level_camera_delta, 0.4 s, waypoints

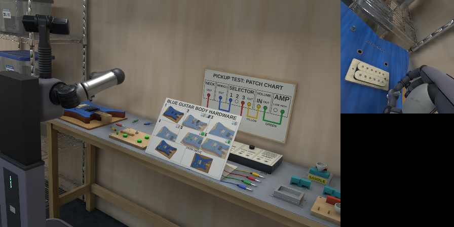R -482 558 2032, 0 100 -1, -38 1 92, 6, tips 15 25 90, 15 51 92, 5 37 53, -8 36 47. Base. Camera 655, 2 28 96, 100 -8 0

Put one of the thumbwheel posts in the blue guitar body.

R438516561501500500494t501506497i501494497m500500500r500500500 B500500500
